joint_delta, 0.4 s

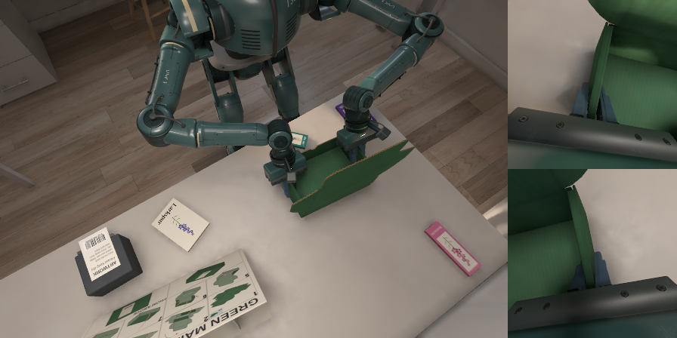R joints 84 35 -93 103 -121 75 71, 533 -114 25, 45 2 -89, 4 -100 0, 9. L joints 83 36 -92 106 -124 78 77, 525 118 31, 47 1 -88, 4 -100 2, 14. Torso joints 273. Base. Camera 774 -314 836, -39 15 -91, 39 92 -2

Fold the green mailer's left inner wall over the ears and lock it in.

R494501493506473493517491 L499496495494497504496491 B500500500
